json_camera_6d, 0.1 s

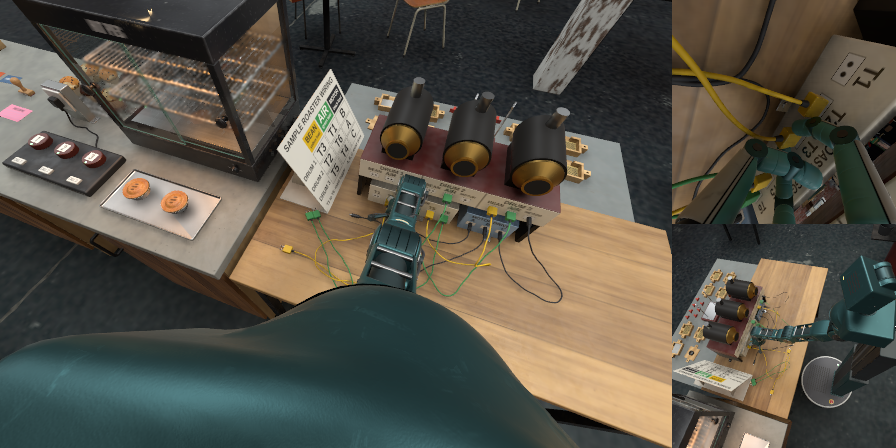R 223 -48 962, 22 -10 97, 30 -94 -17, 30, tips 0 29 107, 17 10 151, -18 11 151. Base. Head 19 60. Camera 852, 0 -50 -87
{"arm": {"position": [0.223, -0.048, 0.962], "rotation": [-0.928, -0.330, 0.173, 0.303, -0.939, -0.166], "gripper": 0.030, "thumb": [0.000, 0.029, 0.107], "index": [0.017, 0.010, 0.151], "middle": [-0.018, 0.011, 0.151]}, "base": [0.000, 0.000, 0.000], "head": [0.334, 1.052]}

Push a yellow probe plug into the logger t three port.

{"arm": {"position": [0.228, -0.060, 0.966], "rotation": [-0.928, -0.330, 0.171, 0.301, -0.937, -0.175], "gripper": 0.015, "thumb": [0.000, 0.029, 0.106], "index": [0.002, 0.001, 0.143], "middle": [-0.003, 0.002, 0.144]}, "base": [0.000, 0.000, 0.000], "head": [0.334, 1.052]}
